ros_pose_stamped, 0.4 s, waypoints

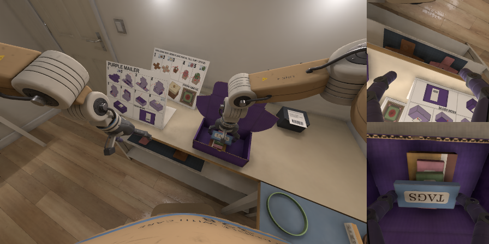R 440 -188 865, 18 -9 -98, 42 91 -1, 93, tips 0 -57 147, 0 53 147. L 366 193 957, 26 -8 -96, 0 100 -9, 103, tips 0 60 146, 0 -59 147. Base. Head 0 49. Camera 100 0 1365, 66 0 -75, 0 -100 0
right_pose: {position: {x: 0.4401, y: -0.1878, z: 0.8650}, orientation: {x: 0.212, y: 0.972, z: -0.026, w: 0.099}}
right_gripper: {position: 0.0932}
right_thumb: {thumb_x: 0.0000, thumb_y: -0.0570, thumb_z: 0.1465}
right_index: {index_x: 0.0000, index_y: 0.0527, index_z: 0.1465}
left_pose: {position: {x: 0.3659, y: 0.1929, z: 0.9567}, orientation: {x: -0.005, y: 0.991, z: -0.043, w: 0.130}}
left_gripper: {position: 0.1028}
left_thumb: {thumb_x: 0.0000, thumb_y: 0.0602, thumb_z: 0.1463}
left_index: {index_x: 0.0000, index_y: -0.0592, index_z: 0.1465}
base: {forward: 0.0000, left: 0.0000, turn_left: 0.000}
head: {pan: 0.000, tilt: 0.851}

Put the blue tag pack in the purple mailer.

right_pose: {position: {x: 0.4406, y: -0.1877, z: 0.8583}, orientation: {x: 0.211, y: 0.972, z: -0.024, w: 0.101}}
right_gripper: {position: 0.0792}
right_thumb: {thumb_x: 0.0000, thumb_y: -0.0521, thumb_z: 0.1465}
right_index: {index_x: 0.0000, index_y: 0.0457, index_z: 0.1470}
left_pose: {position: {x: 0.3661, y: 0.1932, z: 0.9565}, orientation: {x: -0.005, y: 0.991, z: -0.043, w: 0.130}}
left_gripper: {position: 0.1029}
left_index: {index_x: 0.0000, index_y: -0.0593, index_z: 0.1464}
